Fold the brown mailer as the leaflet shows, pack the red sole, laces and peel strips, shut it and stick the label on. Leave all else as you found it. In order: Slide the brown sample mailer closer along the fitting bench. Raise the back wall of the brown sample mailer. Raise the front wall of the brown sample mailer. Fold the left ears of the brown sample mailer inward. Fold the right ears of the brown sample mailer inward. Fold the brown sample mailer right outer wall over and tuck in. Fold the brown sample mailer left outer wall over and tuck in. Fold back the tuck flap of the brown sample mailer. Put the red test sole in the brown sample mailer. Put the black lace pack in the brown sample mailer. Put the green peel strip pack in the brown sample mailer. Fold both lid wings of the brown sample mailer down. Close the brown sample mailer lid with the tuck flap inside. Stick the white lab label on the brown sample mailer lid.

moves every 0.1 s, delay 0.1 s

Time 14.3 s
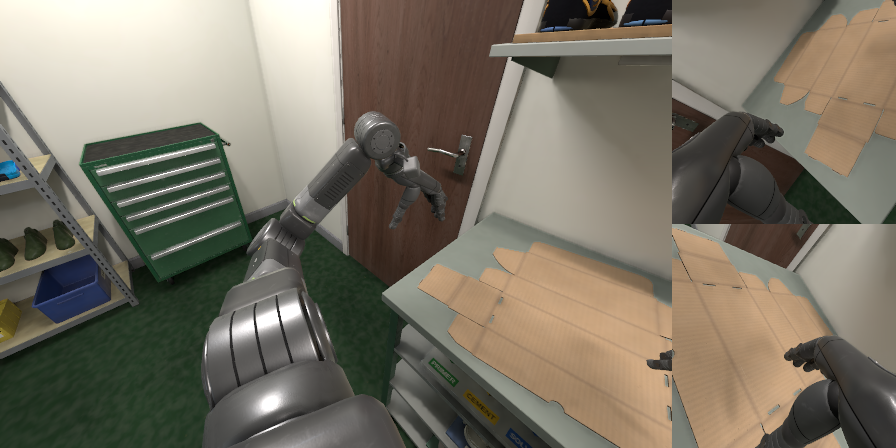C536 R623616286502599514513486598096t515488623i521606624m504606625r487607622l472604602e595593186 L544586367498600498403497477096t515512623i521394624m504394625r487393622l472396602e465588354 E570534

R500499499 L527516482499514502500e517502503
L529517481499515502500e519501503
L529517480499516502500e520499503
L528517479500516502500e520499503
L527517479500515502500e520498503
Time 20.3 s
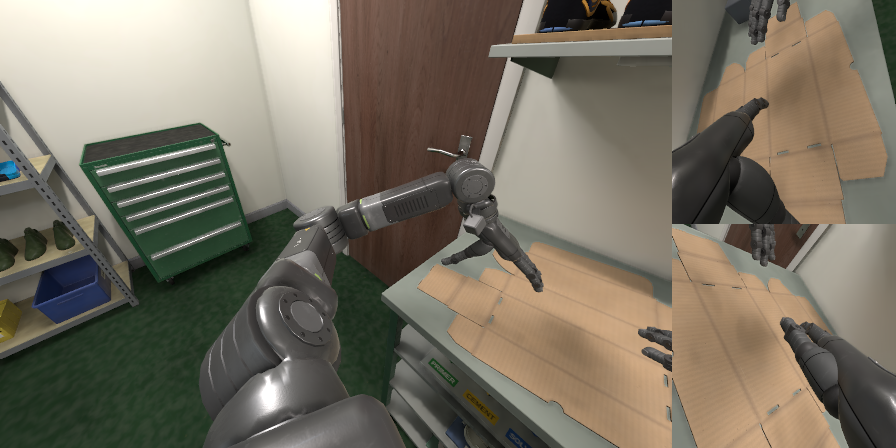C536 R623616287502599514512486598030t556603575i527644597m504653602r483645598l461620589e595593187 L573608347485599506408484537096t517531614i526357597m504347602r482352594l462376585e487583357 E570534

Rl499503496 Lr500502502l499499498 E435511
Lr500502503l499498497 E401517
E374521
Rt500501500 Ll499497496 E357524
E352525
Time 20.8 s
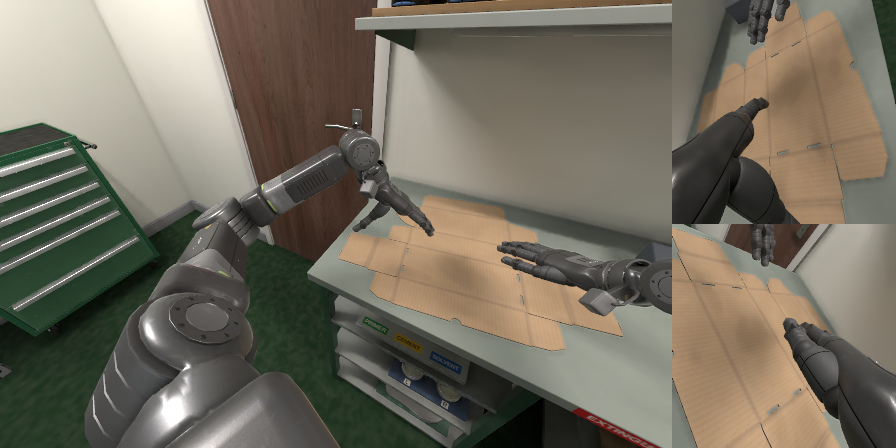C542 R578613340495599513463486592030t556604574i527644597m504654602r483645597l460620588e603590239 L505605367484599498402484487096t517531614i526357597m504347602r482355598l461376584e425580335 E541539

E359524
Ll500500499 E378521
Rt501500500 Ll500501501 E407516
Ll500501500 E442510
Ll499498497
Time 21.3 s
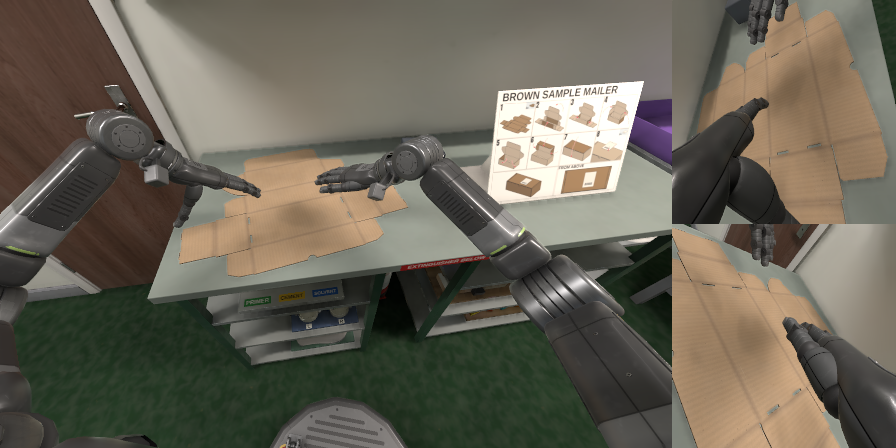C549 R499611365489599507417486553030t557604574i527644597m504654602r483645597l460620588e578588296 L424603346488599490427484433096t517531614i526357597m504347602r482355598l462377585e377578273 E505545

Rt497501500
hold
hold
Rt501499500 Ll500499498
Ll500499499
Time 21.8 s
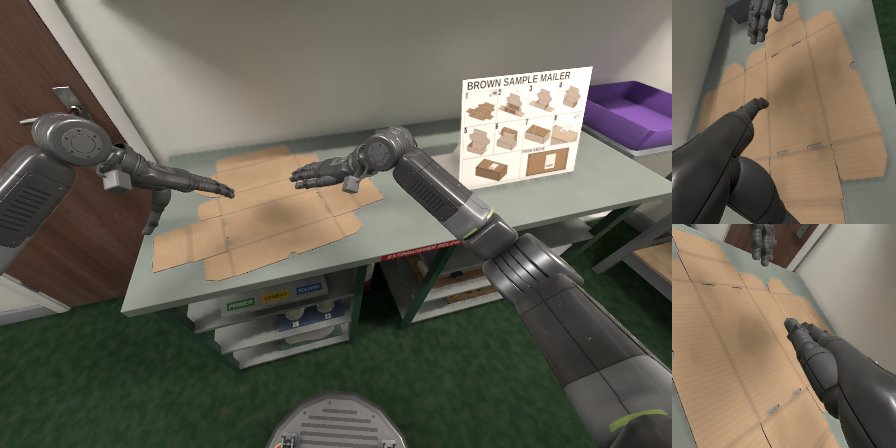C550 R494610365488599507415486550029t554605574i527644597m504654602r483645597l460620588e575588299 L420602343489599489430484431096t517531614i526357597m504347602r482355598l461375583e376578268 E503545

R501501499 L501500500
R498516504 L498516505
R495535510 L494535511
R492548514 L492548515
R492549514 L491549516500501500500l500501501
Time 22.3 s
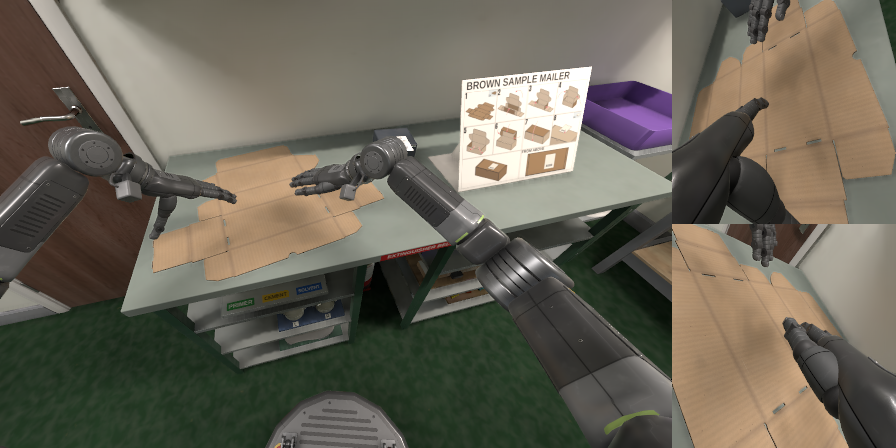C550 R492622368488599507415487550030t556604574i527644597m504654602r483645597l460621588e571591299 L417614347489599489430484431096t517531614i526357597m504347602r482355598l461374582e377582268 E503545

R495537509 L495538510
R499524503 L498524503
R501515499 L501514499l501501502
R501513498 L501512498
R501513499 L501512499
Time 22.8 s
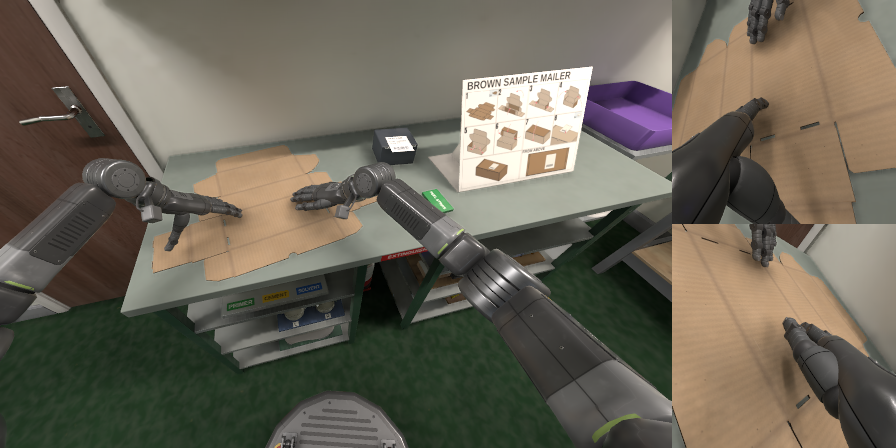C550 R491635371488599507415486550030t556604574i527644597m504654602r483645597l460621588e567596297 L416627349489599489429484431096t517531614i526357597m504347602r482355598l462376584e379586267 E503545

R500513500l500502497 L501513500l500500499
R500509499 L501509499l499499498
Ri500501499m500498503 L501506499m499502503l499498497
Rm500497504 Lm499505506
Ri501500499m500496505 Ll499497496
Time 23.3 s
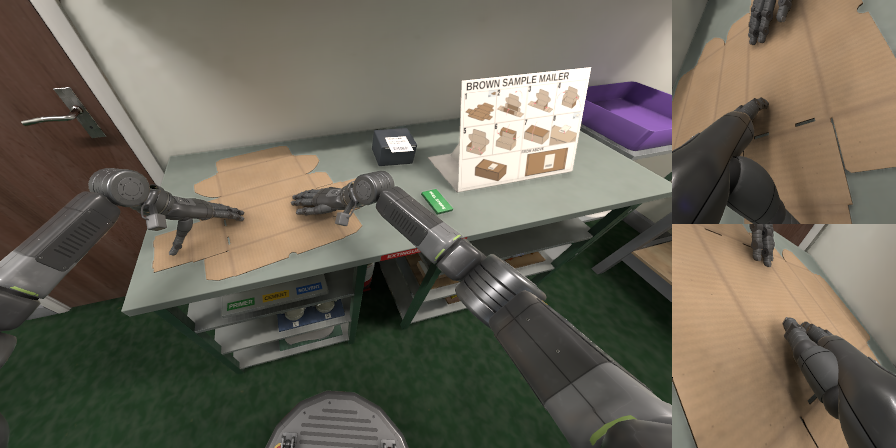C549 R490638372487599508415484550032t556604574i527645595m504656598r482646596l461621588e566597297 L416630350490599491429487431096t517531614i526357597m504344599r482355598l462376585e379587267 E503545

Ri500499500m500495506r500499502 Lm499507508
R502503495498501498500r500498502 L501503496
R504503487498502498500i500498502m501495505 L502504491497501502500m499506508l500500499
R506504479498503498500i500499502m501495506r501500500 L503504486497503502500m500507508l500501501
R508504475499503498500m502494507r501498502 L504503482497504502500m503510511l499500500
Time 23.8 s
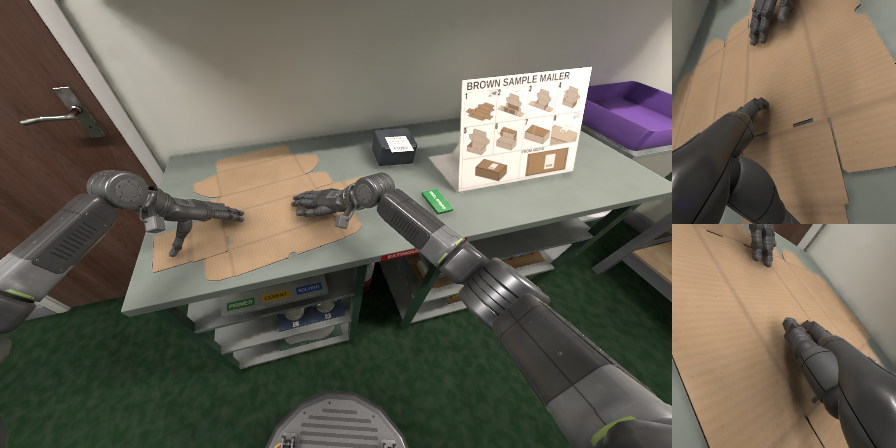C550 R491638368487599509416484552032t556604574i527644595m503656598r482646596l461621588e570599294 L417630348491599492428487432096t517531614i526357597m500343598r482355598l461376584e378587264 E503545

R508503473498503498500 L505502481497504502500m508508509l499498497
R508503473498503498500m502492509 L505503481497504502500m511509509l499498497
R508503474498503498500m502492509r500498503 L505504481497504502500m511509509l500499499
R508504474498503498500m502491509r500498503e517506490 L505503482497504502500m511511511l500499499
R508504474498503498500i501498502m502491510 L505503482497505503500m508511511
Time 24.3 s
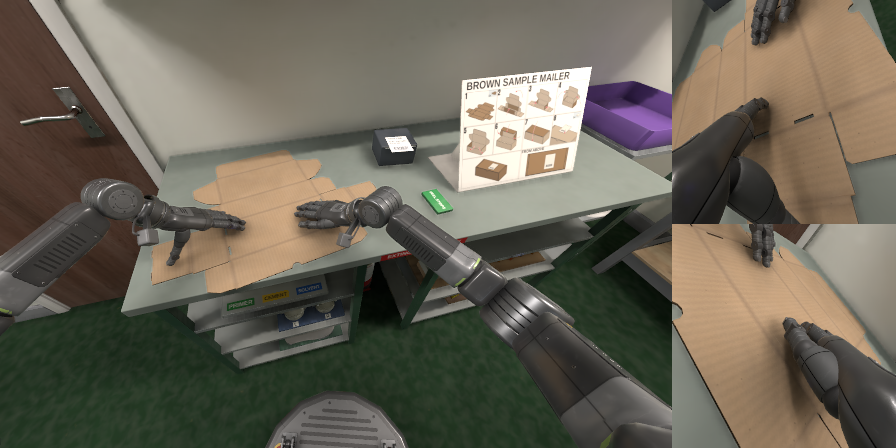C549 R494638357487599510420484557031t556604574i526644596m504655600r482645597l461621588e578604288 L418630341490599493425488435096t517531614i526357597m509345600r482355598l461375583e374585260 E503545

R509504474498503498500m503491510r501499501 L506503482497505503500m503511511
R509504474498502498500 L506504482497505502500m497511511
R510504474497502498500i500499501 L507504482497504502500m492511511e496493495
R510504475497503498500m502491510r500498501 L506504482496504503500m489510510l500500501
R510504475497503498500m502490510 L507504482496504503500m491509509
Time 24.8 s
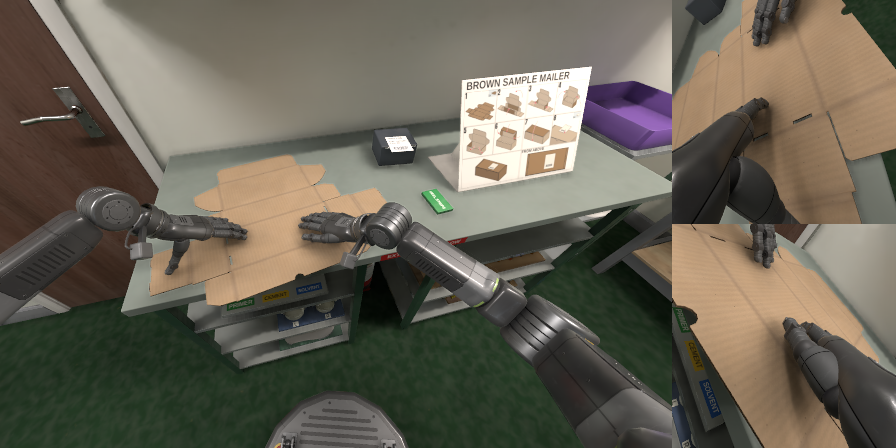C549 R498638344487599510423483562030t556604574i527643597m505655601r483644598l461621588e586608282 L422630333490599493421488440096t517531614i526357597m497346601r482355598l461375583e372581256 E503545

R510504475498503497500 L507504482497505503500m498508508l500501501
R511504475498503497500 L508504483497505502500m510507509l501502502
R512505476498503498500m501490510r500500501 L509503483497504502500m511508510
R513505476497503498500 L510503484496504502500m511508510
R513505477497503498500i500501500 L511504484497505503500m511509510
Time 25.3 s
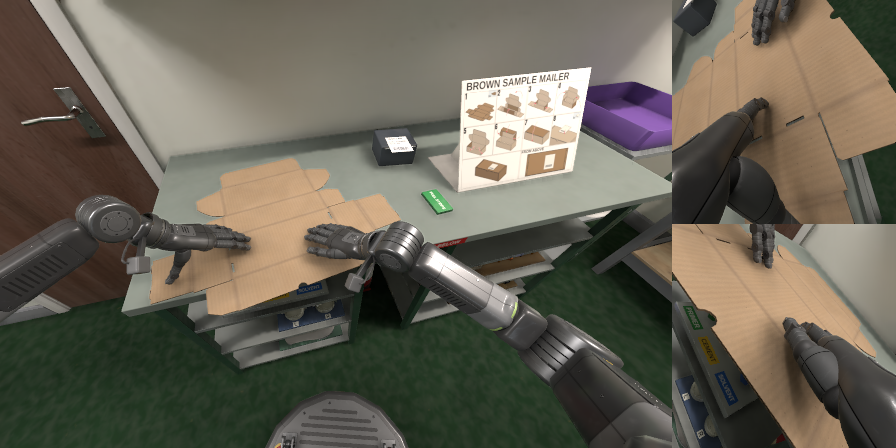C549 R502638335487599511426483565030t556604574i527643597m505654601r482644598l461621588e592611275 L425630328490599494418488444096t517531614i526357597m498346601r482355598l462377585e370579253 E503545

R514505477497503497500 L511504485497505503500m511508509
R515505478497503497500 L512504485497505503500m511507507
R516505479497503498500 L513504487496504503500m511506506
R517505481497504498500m501489511 L515504488496504503500m511505504
R518505482497504498500r500499500 L517504489497505503500m508506505
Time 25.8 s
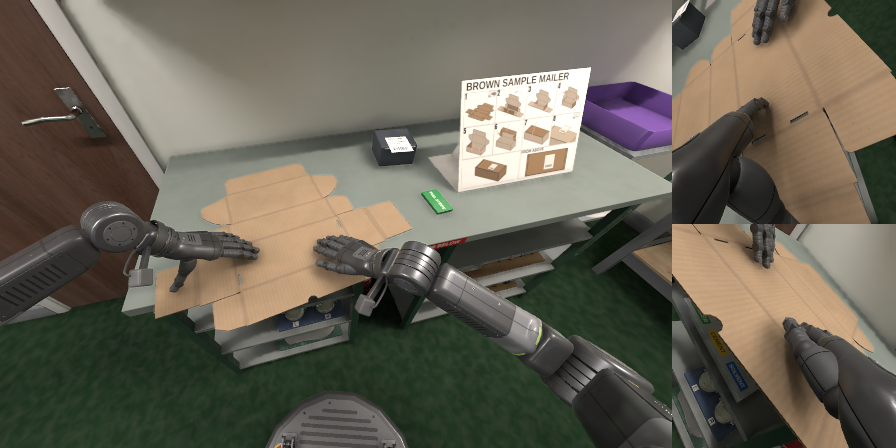C549 R508638325488599512430483569030t556604574i527644597m505654601r482644598l461621588e598613267 L431630323489599494415488448096t517531614i526357597m508346601r482355598l462377585e370579252 E503545

R516504485r499500500 L515504491m504507506
Rr499500500 Lm497507508
Rr500501500 Lm492505507
R503505499m500489512 Lm489504506
L500504499497501503500m489505506
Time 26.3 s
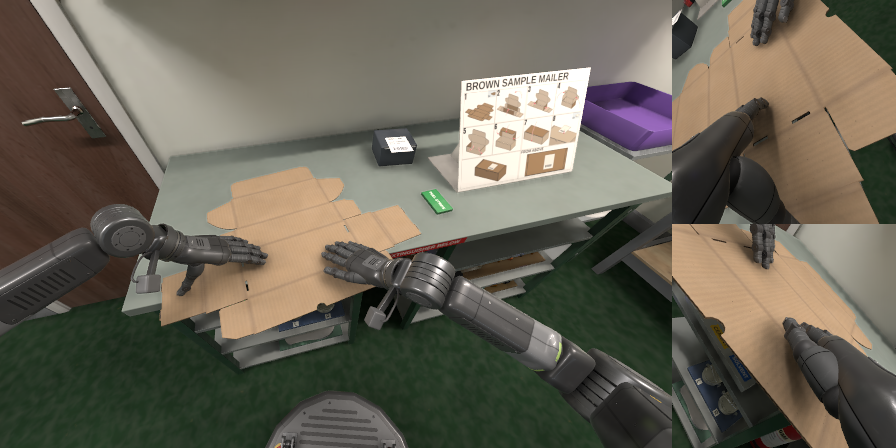C549 R511638322488599512431483570030t556604574i527644597m505654601r482646597l461621588e601612264 L434630321489599495414488451096t517531614i526357597m506345601r482355598l462377585e370580253 E503545

Rm500488512l500499500 Lm489506506
R502505499498501498500m501489511 Lm490506506
R501505495497503498500m501490510 L498504503497502503500m493504504
R499505490497505498500m500489511l499504495 L497504505497504503500m497503503
R498504487497507498500i500498502m501488512 L496503507498506503500m501502502
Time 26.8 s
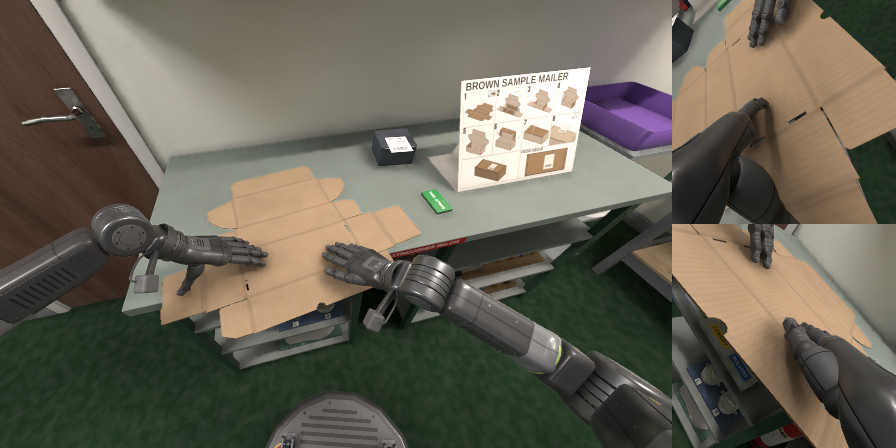C549 R511638321489599513433483573031t556604574i527644597m504655601r482645597l461619590e601614263 L434630321489599495412488455096t517531614i526357597m500344599r482355598l462377585e371581254 E503545

R497505485497507498500i500499500l499504495 L496503507498506503500m505502502
R497505485497507498500i500498501m502487512 L496503506498506503500m508504504
R496505485497507498500i500501499m502487512 L497502506498506503500m509507508
R495505485497507498500 L496502506498507503500m508511511r500498498
R494505485497507498500m503487512 L496502506498508503500m505509510r500496495
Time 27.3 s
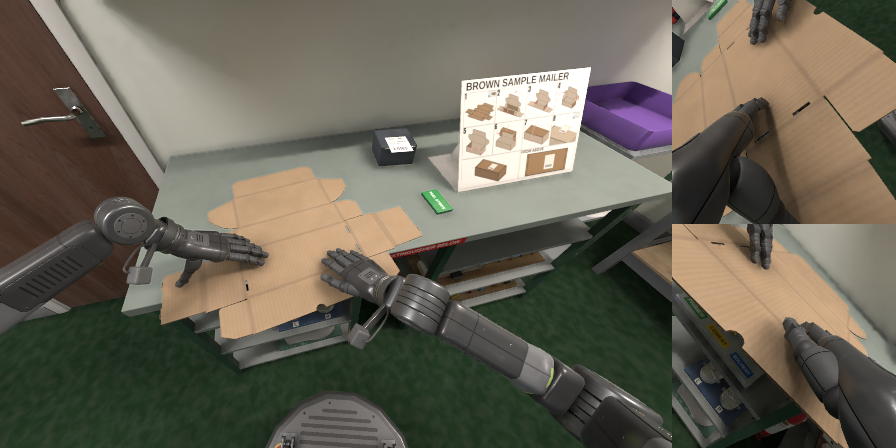C549 R508638314490599514444483581030t556604574i527644596m502654601r482645597l461620588e596619259 L432630325488599496407487466096t517531614i526357597m509344598r482354597l462377585e372583256 E503545

R493505485497507498500m504487513 L495502505498508503500m500509510r500499498
R493505486497507498500m504487513 L495503505498508503500m495507509
R495504490 L496503503m490507508r500502502
Rm505487513 L498503502m489507508r500502502
Lm489509510
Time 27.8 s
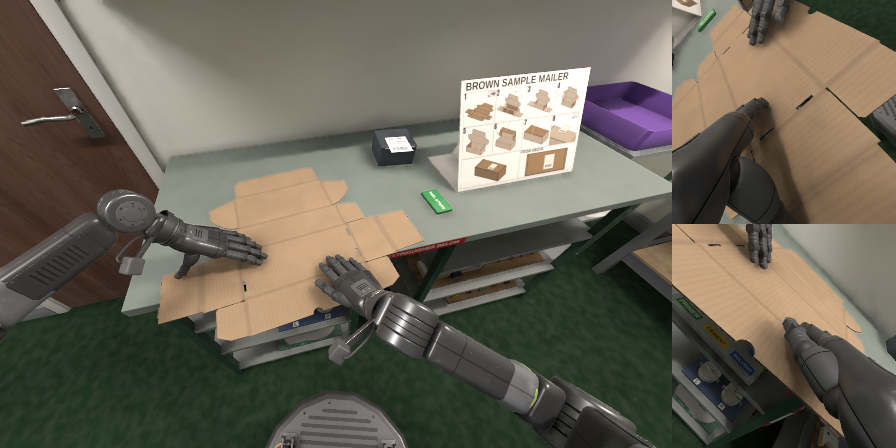C549 R505638310492598515451483585030t556604574i527644597m503653602r482645597l461620588e591623256 L430630326488599497404487474096t517531614i526357597m506344599r482354596l462377585e374584259 E503545

R500505498 Lm489510510
Rm505487513 Lm489511511
R499505497496501498500m506487512 L498503503499500503500m490512511
R497505494496503498500 L497503506499502503500m493512511
R494505490496505499500 L496504509498504503500m496511511
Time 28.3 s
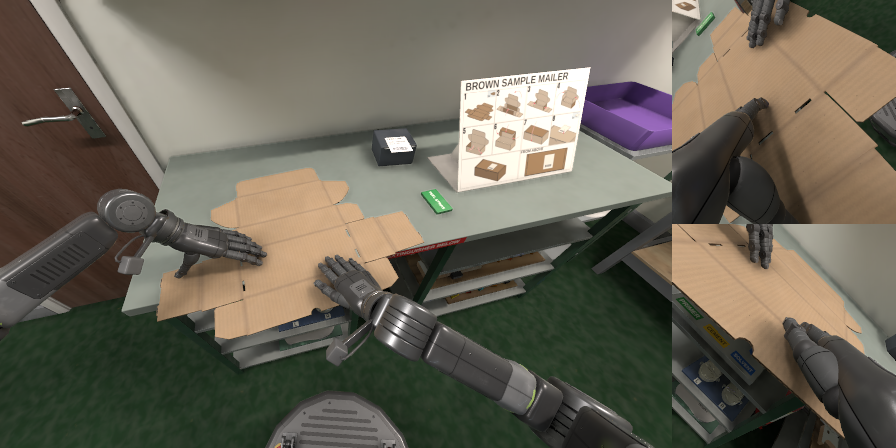C549 R505638309492599515453483586030t556604574i527644597m505654602r482645597l461620588e589623256 L430630327488599498403488477096t517531614i526357597m500347601r482355597l462377585e374585260 E503545

R493505489497506499500e486507499 L495504510498505504500m500509509
R492505489497506498500 L495504510498506504500m503506508
R492505490497506498500 L496504510499506504500m504506507
R491505490496506498500 L496504511499506504500m504507508
R490505490496507499500 L497504510499506504500m502503504
